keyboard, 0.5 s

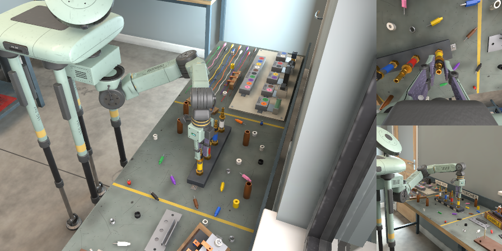R 44 870 880, 0 100 0, -60 0 -80, 19. Base. Camera 1854, 0 64 77, 100 0 0

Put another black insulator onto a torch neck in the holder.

> f8 x4
